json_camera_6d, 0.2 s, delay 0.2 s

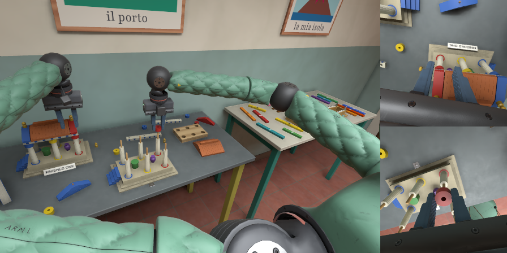R -133 2 869, -10 84 53, 92 -13 37, 26. L -439 -9 765, -10 84 53, -92 13 -37, 32. Camera 651, 9 -84 -53
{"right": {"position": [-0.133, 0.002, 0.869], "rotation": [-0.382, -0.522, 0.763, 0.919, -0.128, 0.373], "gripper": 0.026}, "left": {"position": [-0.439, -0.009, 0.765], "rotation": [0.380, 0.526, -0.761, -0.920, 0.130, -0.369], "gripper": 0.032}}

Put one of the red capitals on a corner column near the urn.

{"right": {"position": [-0.133, 0.009, 0.873], "rotation": [-0.382, -0.522, 0.763, 0.919, -0.127, 0.373], "gripper": 0.000}, "left": {"position": [-0.439, -0.009, 0.765], "rotation": [0.379, 0.526, -0.761, -0.920, 0.130, -0.369], "gripper": 0.032}}
